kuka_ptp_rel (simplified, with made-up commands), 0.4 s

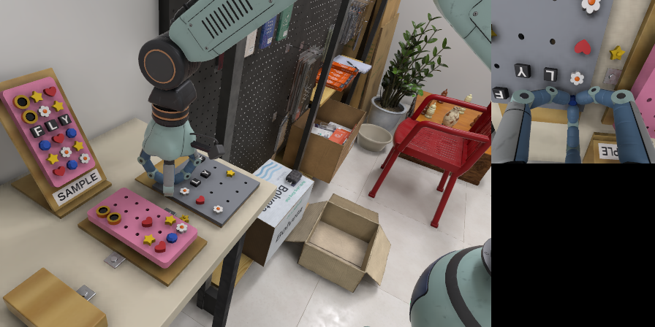R joints -28 44 84 -4 45 -55, 494 271 11, 0 1 -100, 8 100 1, 12, tips 0 -14 132, 12 6 132, -12 7 132. Torso joints 277. Base. Camera 71 549 464, 52 -60 -60, -67 -73 15

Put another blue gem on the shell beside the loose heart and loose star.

PTP_REL {A1 -0.04, A2 -0.70, A3 0.11, A4 0.04, A5 0.58, A6 -0.02}
GRIP(0.0)
SET_thumb({thumb_x 0.0, thumb_y -2.6, thumb_z 2.0})
SET_index({index_x 3.0, index_y 1.2, index_z 2.0})
SET_middle({middle_x -2.9, middle_y 1.2, middle_z 2.2})
